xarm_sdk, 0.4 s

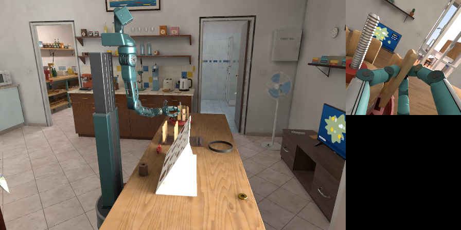R 426 306 136, 100 -6 3, -6 -100 -1, 11, tips 0 -16 151, 11 6 152, -11 7 152. Base. Camera 530 -1554 635, -8 96 -28, 100 8 0
arm.set_servo_cartesian([426.4, 306.0, 135.9, -10.0, -88.0, -173.5])
arm.set_gripper_position(62)
arm.move_thumb(0.0, -15.9, 151.4)
arm.move_index(10.5, 6.1, 152.3)
arm.move_middle(-11.3, 6.5, 151.6)
base.move(0.0, 0.0, 0.0)

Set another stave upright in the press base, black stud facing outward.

arm.set_servo_cartesian([427.2, 308.9, 117.7, -28.0, -88.5, -156.0])
arm.set_gripper_position(194)
arm.move_thumb(1.0, 14.1, 131.4)
arm.move_index(-27.5, -16.9, 114.3)
arm.move_middle(25.7, -13.5, 116.6)
